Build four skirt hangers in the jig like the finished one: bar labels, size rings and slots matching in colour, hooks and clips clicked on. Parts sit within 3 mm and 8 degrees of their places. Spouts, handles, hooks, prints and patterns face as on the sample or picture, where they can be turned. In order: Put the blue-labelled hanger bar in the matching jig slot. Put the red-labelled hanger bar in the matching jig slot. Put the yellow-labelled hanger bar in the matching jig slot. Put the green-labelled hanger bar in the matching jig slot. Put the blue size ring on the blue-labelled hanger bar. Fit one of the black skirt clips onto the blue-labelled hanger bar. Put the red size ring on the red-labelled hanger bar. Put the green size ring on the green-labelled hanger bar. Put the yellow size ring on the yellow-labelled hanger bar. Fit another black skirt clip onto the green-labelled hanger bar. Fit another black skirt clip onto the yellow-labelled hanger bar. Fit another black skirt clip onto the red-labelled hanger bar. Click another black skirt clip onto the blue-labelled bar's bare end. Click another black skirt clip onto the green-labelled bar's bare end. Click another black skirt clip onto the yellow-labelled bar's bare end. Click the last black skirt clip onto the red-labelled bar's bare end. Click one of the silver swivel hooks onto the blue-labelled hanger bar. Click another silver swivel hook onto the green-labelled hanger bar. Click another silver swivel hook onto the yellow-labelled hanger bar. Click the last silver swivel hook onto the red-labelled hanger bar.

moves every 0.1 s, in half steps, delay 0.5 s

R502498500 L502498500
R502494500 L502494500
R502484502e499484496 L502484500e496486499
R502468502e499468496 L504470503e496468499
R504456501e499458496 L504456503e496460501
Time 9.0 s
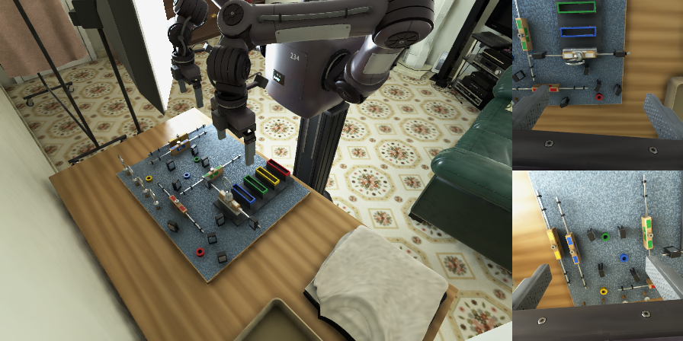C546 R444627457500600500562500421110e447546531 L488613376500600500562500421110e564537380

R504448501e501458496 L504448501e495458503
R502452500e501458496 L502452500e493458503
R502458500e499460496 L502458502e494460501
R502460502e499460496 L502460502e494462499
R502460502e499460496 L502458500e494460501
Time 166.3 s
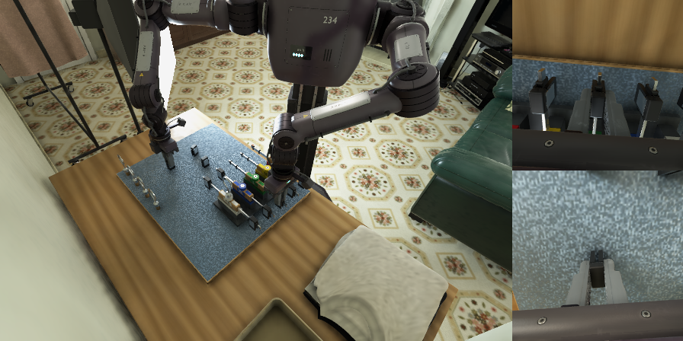C546 R418684435500600500575500434014e418569494 L520679386500600500429500430014e585574381

R557480493502464498500
R556480495502464500500
R554482495502464500500
R555482493504464499500
R554484495504464499500
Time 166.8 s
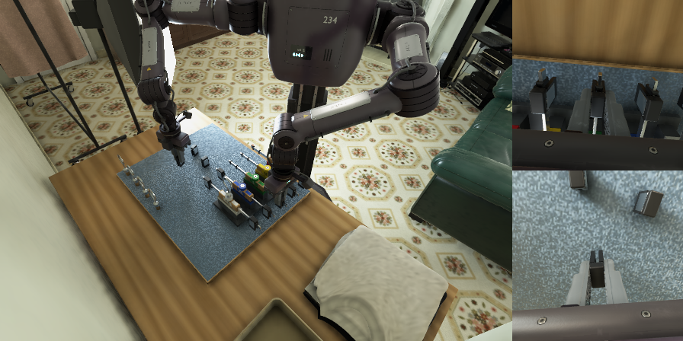C546 R430678434501600502591500457014e418569494 L520679386500600500429500430014e585574382

R555484493502464500500
R555484493502464500500e498498451
R554486495502464500500e499494449
R552486495502464500500
R552488495502464500500
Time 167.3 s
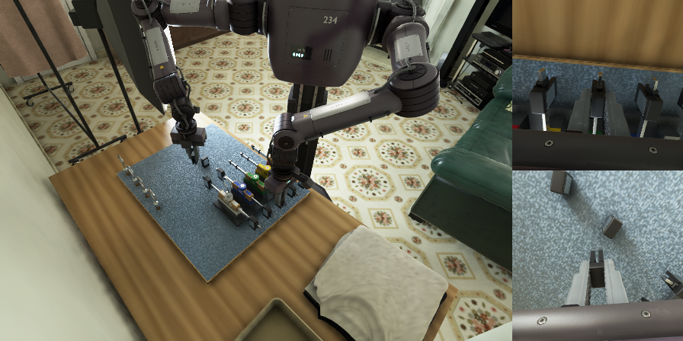C546 R445673432501600505600500492014e417569487 L520679386500600500429500430014e585574382

R554488495502464500500
R554488495504464501500
R553490493504464501500
R553492493502466500500
R548496496502468500500
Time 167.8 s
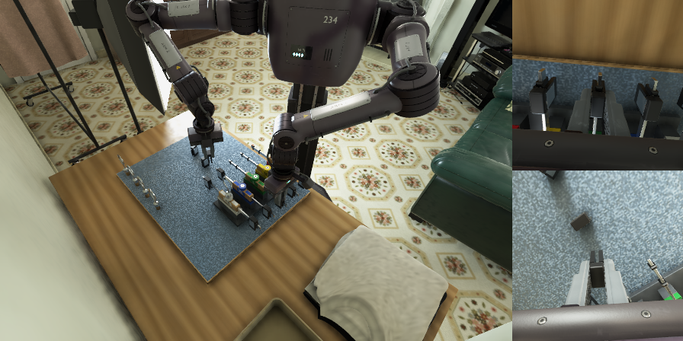C546 R459670430498600507596500527014e417569475 L520679386500600500429500430014e585574382

R540500496502474500500e519500447
R529504498500482500500e516498461 L502498502
R516506499500490500500
R508504500500496500500
hold
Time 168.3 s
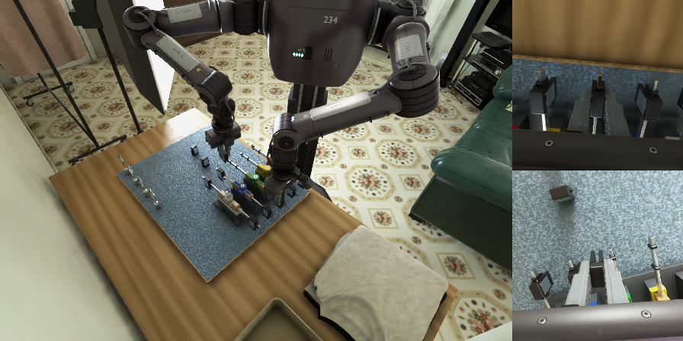C546 R475667427495600508580499561014e421570454 L520679386500600500429500430014e585574382

hold
hold
R502502502
R501506504
R501508504
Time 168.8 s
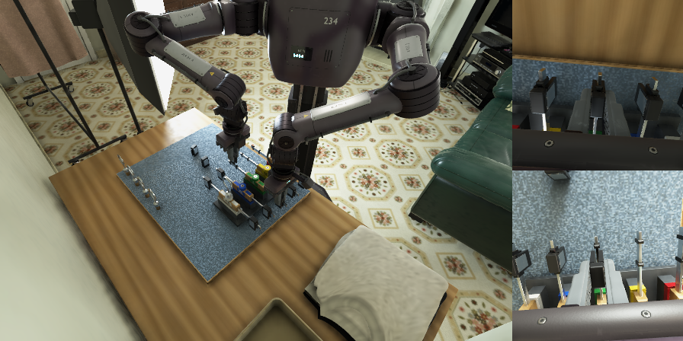C546 R480668427494599508571499570014e424570448 L520679386500600500429500430014e585574381

R502506502
R504502499
R507500495
R505502497496498497500
R502504502493498494500
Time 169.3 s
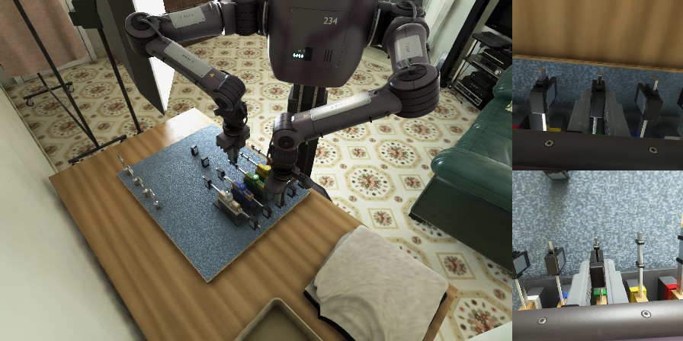C546 R480670427494599508571499570014e424571449 L520679386500600500429500430014e585574382

R501504504489500492500
R501506504491500492500
R499504504
hold
hold
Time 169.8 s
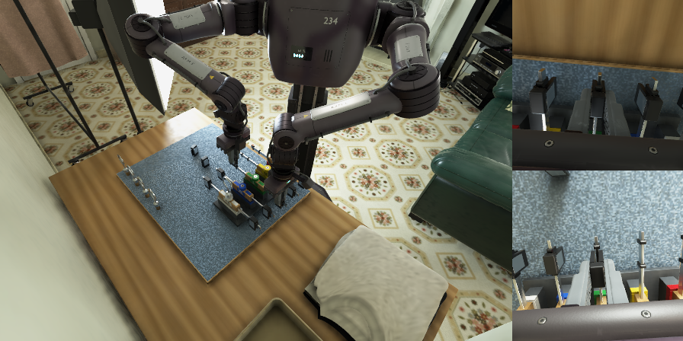C546 R480671426495600507571499571014e424571449 L520679386500600500429500430014e585574382

R502508500498500500500
R502518502496500497500
R501524504
R502524502
R502522500 L502502500
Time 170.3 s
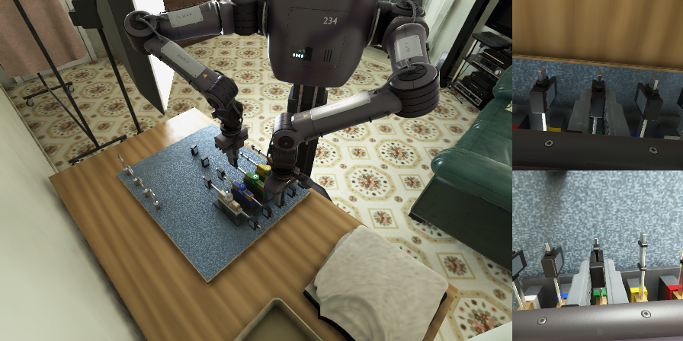C546 R480672427499600502571499571014e421572456 L520679386500600500429500430014e585574382

R502518500 L504506501
R502516500 L504512503
R502520500 L504522503
R502524500 L504526503
R502528500 L502528502
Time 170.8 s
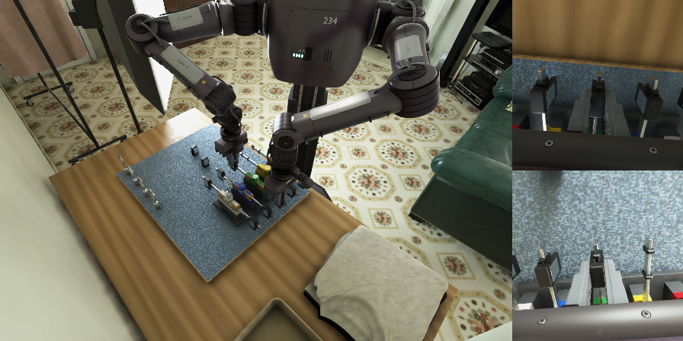C546 R480678427501600501571499571014e421575456 L520679386500600500429500430014e585574382

hold
hold
R502518500 L504518503
R502508500 L504508503
R502498500 L504500503
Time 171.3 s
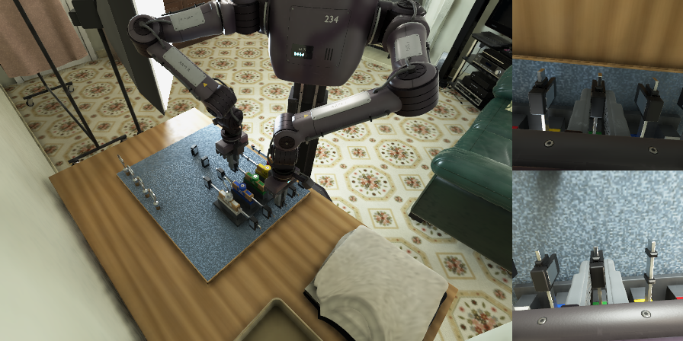C546 R480679427500600500571500571014e421575456 L520679386500600500429500430014e584575382

R502490500 L504492503e498488500
R502490502 L504490503
R502492502 L502492502
hold
hold
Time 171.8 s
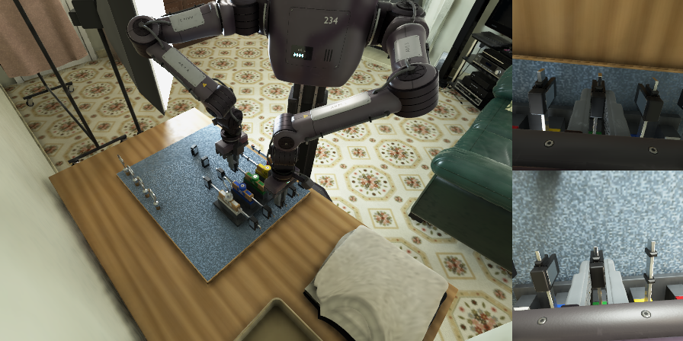C546 R480679427501600501571499571014e421575456 L520679386501600501429501430014e585575382

hold
R502502500 L504504501
R502506500500502500512 L504508503498500500512
R502506500
hold
R502498502
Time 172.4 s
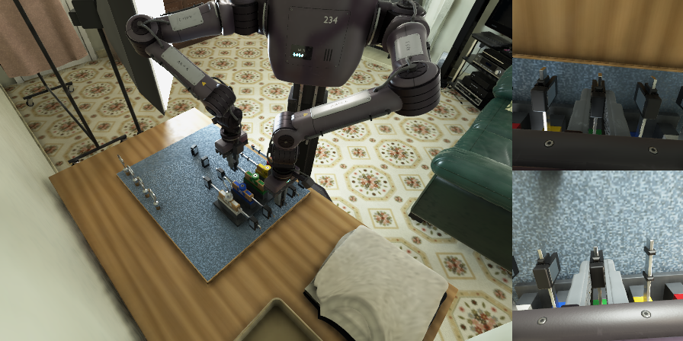C546 R480678427501600501570499571014e421574457 L520678386500600500429501430014e585573381

L502498500
hold
R502498500
R502488500
R502476502500500500503
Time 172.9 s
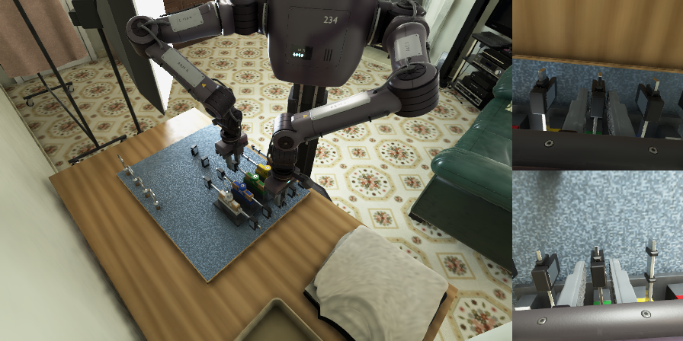C546 R480679427501600501571499570026e421575456 L520679386501600500429500429026e584573382

R497464505500508500500
R492458507500518500500
R486466509500526500500
R481480512500532500500
R480488510500536502500
R479494512500536502500
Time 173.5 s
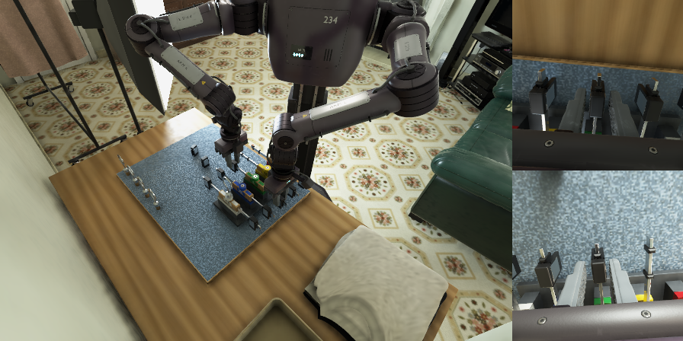C546 R479675427501600501572499570026e420573459 L520679386501600500429500430026e584573382

R479496512500536500500
R479498512500536500500
R479500512500536500500
R479502512500536500500
R480502510500536502500
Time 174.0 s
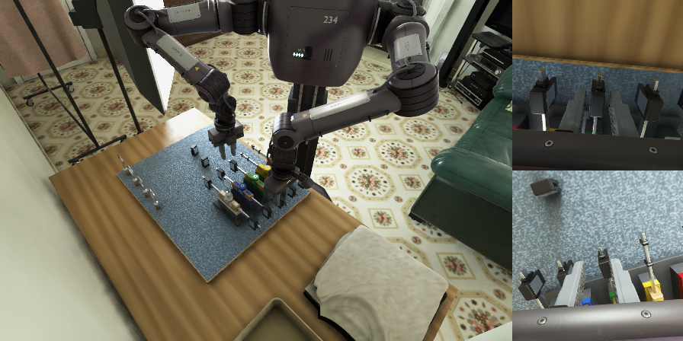C546 R474669429501600500589499546029e418571468 L520679386501600500429500430026e584573382

R480502510500534502500
R479504512500534500500
R479506512500536500500
R479506512500536500500
R479506512500536500500
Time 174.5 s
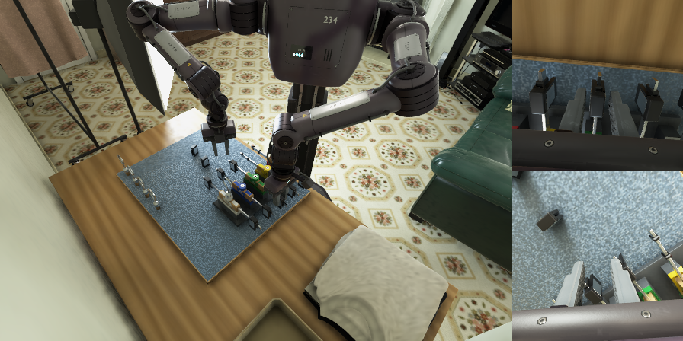C546 R468669432501600500599499513029e417570478 L520679386501600500429500430026e584573382

R479508512500536500500 L502490502
R479508512500534500500 L502480502500500502503
R479508512500534502500 L505462503
R481510512500536502500 L511448508
R481512512500536500500 L528446524
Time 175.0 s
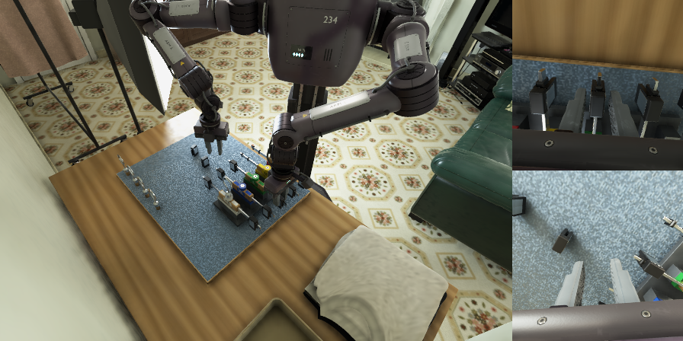C546 R461671435501600500598499478029e417570486 L520679386501600500429500430026e584573382

R479514512500534500500 L542458542
R481516510500532500500 L544486544
R486516509500526500500 L539514539
R491514504500518500500 L525524526
R495512503500510500500 L512520511
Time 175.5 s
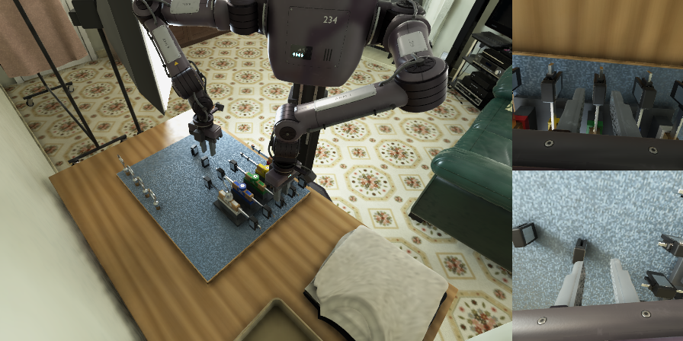C546 R456673438500600500586500449029e417569491 L521671387500600499429499430029e587569381

L504510503
R502500502 L502502502
hold
hold
R502508502 L504508503
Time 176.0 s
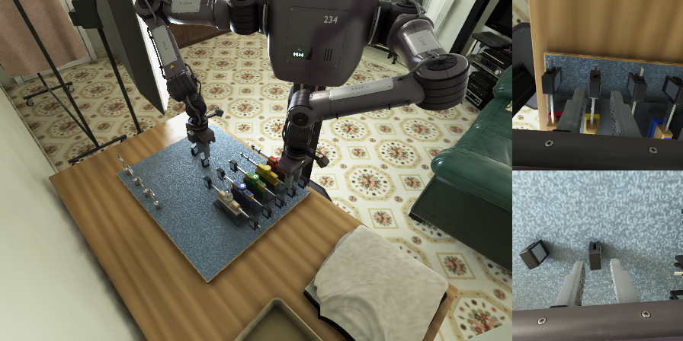C546 R450678440500600500569500427029e418569494 L531670397500600499429499430029e595569380

R501520504500498500500 L504520503
R502530502 L502528500e489512502
R502532502 L502530500e489512502
R502526502 L502524500
R502516502e496502481 L504516503502500500500
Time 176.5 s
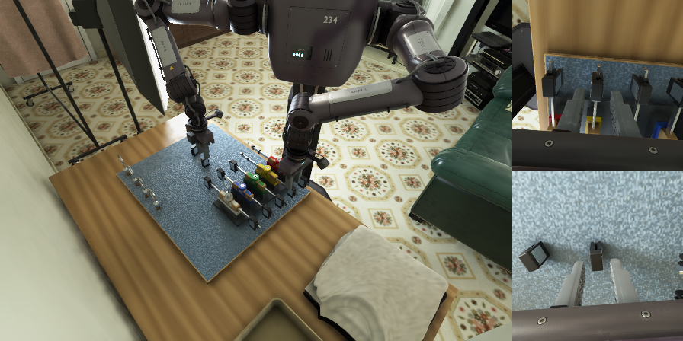C546 R450679440500600500568500427029e418569494 L531671397500600499429500430029e595570380

R502506502 L502508502
L502502502500500500500
hold
R502498500500500502471 L502498500500500500471
L502498500
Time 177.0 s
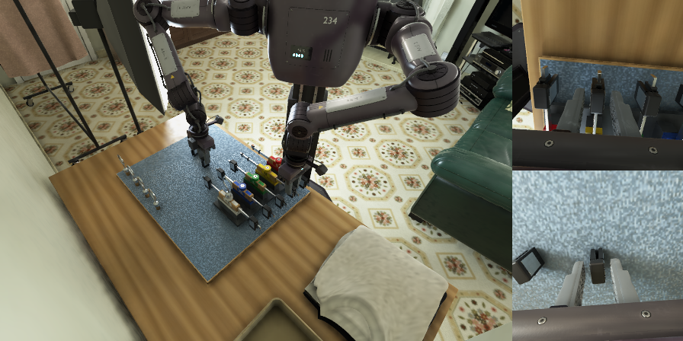C546 R450687441501600500569500427029e417571490 L531678397500600500429500430029e594573380

hold
hold
hold
hold
hold
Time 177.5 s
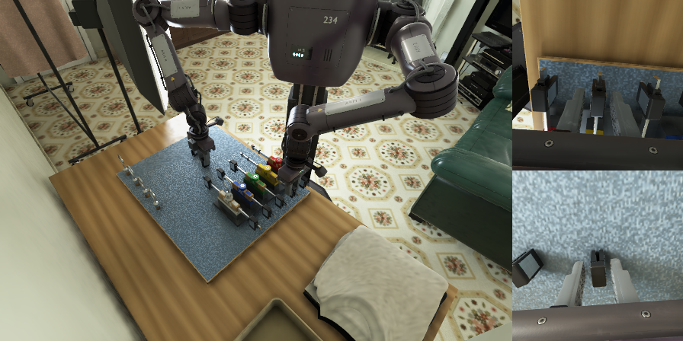C546 R450687441500600500569500427029e417571489 L531679397500600500429501430029e593574380

hold
R504488501500498500500
R506478501500496500500
R512474501500488500500
R520474500502480498500
R529476500502472498500
R533478499502466498500
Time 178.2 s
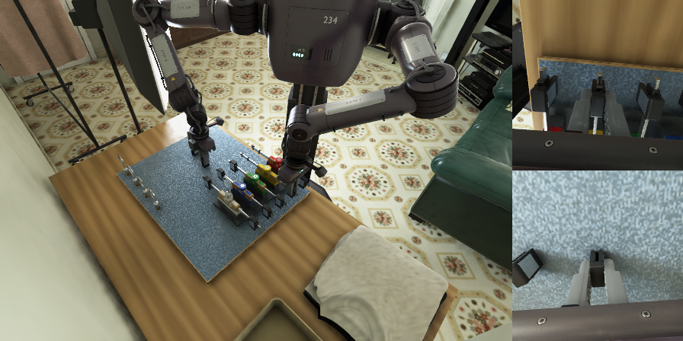C546 R450687441500600500569500427014e417571489 L531679397500600500429501429014e593574380

R533478499502464500500
R533480499502466500500
R533482499502466498500
R535482499502466498500
R533482501502466498500
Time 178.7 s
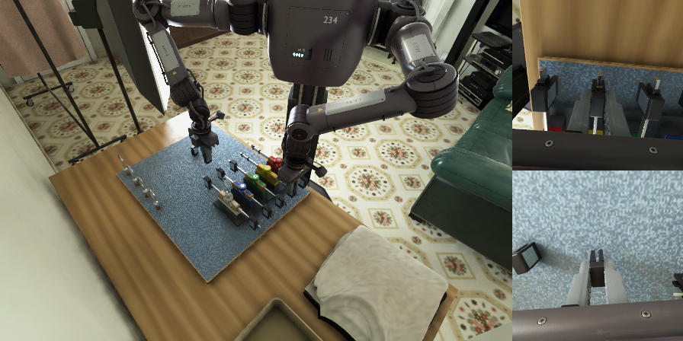C546 R454681440501600501579500439014e417570490 L531679397500600500429501429014e593574380

R533484499502466500500
R533484499502464500500
R533484499502464500500
R533486499502466500500e502498453
R533486499502466500500e504496450
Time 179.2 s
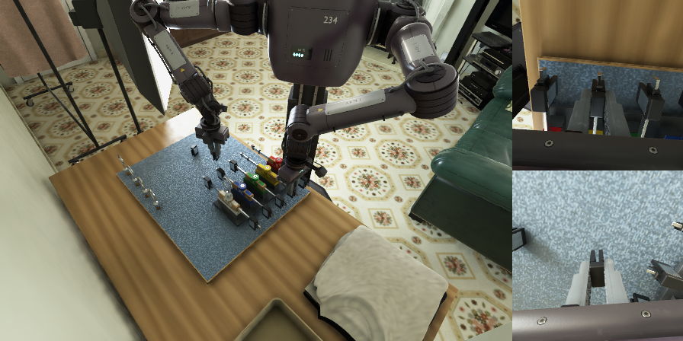C546 R463676440501600503595500469014e417571483 L531679397500600500429501429014e593574380

R533486499502466500500e506498450
R533488499502466500500
R533488499502466500500
R533488499502466500500
R533490499502466500500
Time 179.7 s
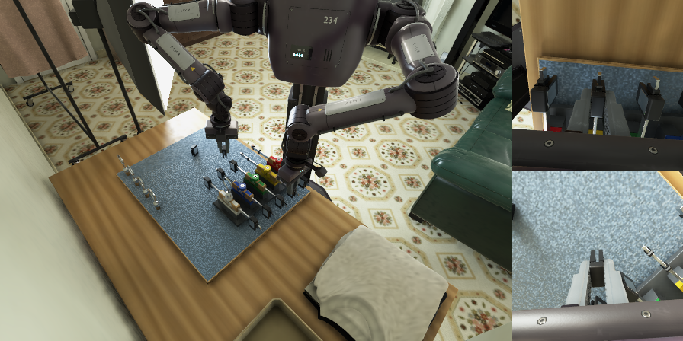C546 R472672439499600506600501506014e417571470 L531679397500600500429501429014e593574380

R533490501504464501500
R533492499504464501500
R533494497502466502500e526490436
R529498498500472502500e529482441
R523500499500476502500e526486452
